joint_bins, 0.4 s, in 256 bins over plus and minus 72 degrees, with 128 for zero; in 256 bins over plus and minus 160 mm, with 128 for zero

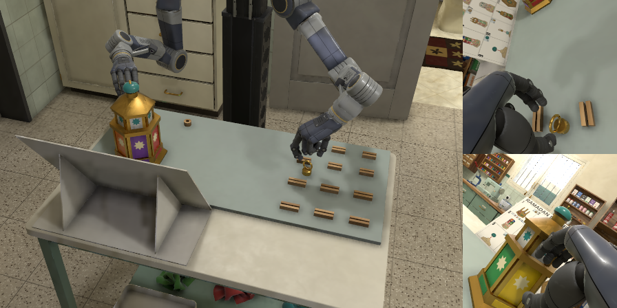R joints 70 5 -55 117 63 -61 -49, 491 -138 983, 56 41 -72, 58 42 69, 50, tips 14 15 124, 21 79 125, 4 79 125, -12 80 122, -27 82 109. L joints 62 56 -44 69 75 -102 -70, 484 398 925, 0 0 -100, -46 89 0, 40, tips 15 -20 124, 23 -75 126, 6 -74 125, -10 -40 66, -21 -39 60. Torso joints 569. Base. Camera 1598 583 1813, -73 -27 -63, -35 94 1

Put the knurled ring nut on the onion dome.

128 128 128 128 128 128 128 133 128 128 128 128 128 128 128 128 128 128 128 128 128 128 128 128 127 128 129 127 129 129 106 128 128 128 128 128 128 128 128 128 128 128 128 128 128 128 128 128 128 128
